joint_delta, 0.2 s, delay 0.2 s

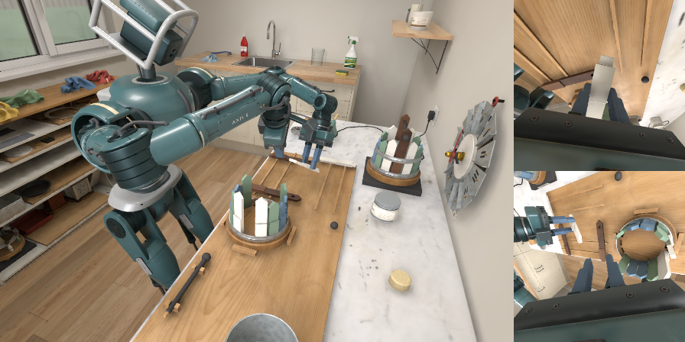R joints 109 34 -88 96 121 -74 56, 450 -29 1142, -1 49 -87, 11 -86 -49, 24. L joints 97 47 -98 89 117 -74 97, 498 168 998, -8 -43 -90, 86 -48 16, 30. Torso joints 402. Base. Camera 637 -705 1501, -30 80 -53, 93 36 2

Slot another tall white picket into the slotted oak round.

R438505504526492626551500 L505538512641548654844491 B500500500
